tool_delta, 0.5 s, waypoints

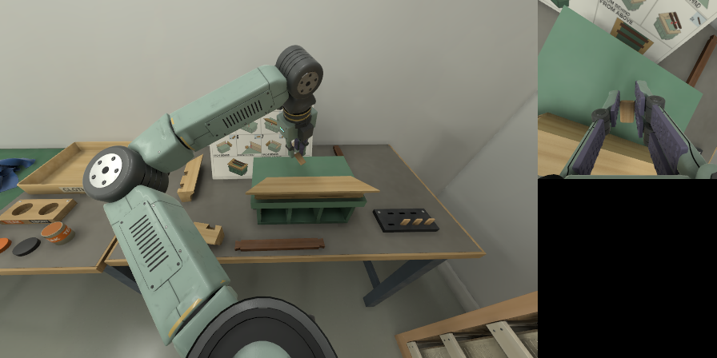R 81 325 469, 11 93 34, 85 -26 46, 19. Base. Camera 1351, 0 69 72, 100 0 0

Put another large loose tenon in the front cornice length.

R540390515520463475481 B500500500
